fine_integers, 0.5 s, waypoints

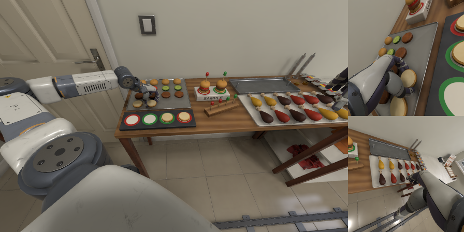R 613 -147 264, 0 0 -100, 100 0 0, 96, tips 15 -12 123, 21 106 124, 4 106 125, -13 107 122, -28 104 102. L 454 475 20, 0 0 -100, -100 6 0, 54, tips 15 -10 124, 24 -80 125, 7 -80 125, -10 -40 66, -21 -39 60. Base. Head 38 47. Camera 113 49 473, 54 42 -73, 61 -79 0
61337,-14662,26427,22206,22216,6,9600,1493,-1202,12307,2111,10564,12424,394,10632,12533,-1255,10667,12163,-2815,10435,10223,45422,47543,1968,21481,-22899,-32,5430,1458,-1029,12431,2377,-7965,12544,656,-7952,12528,-957,-4034,6570,-2120,-3885,5964,0,0,0,6580,8194

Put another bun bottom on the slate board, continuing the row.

61358,-14639,26416,22208,22216,2,9600,1492,-1200,12307,2112,10562,12425,393,10631,12533,-1256,10666,12164,-2815,10434,10224,45067,47224,2898,21478,-22899,-38,3683,1555,-1784,12430,2381,-7537,12505,658,-7685,12493,-953,-4034,6067,-2099,-3927,5555,3,-3,1,6580,8194
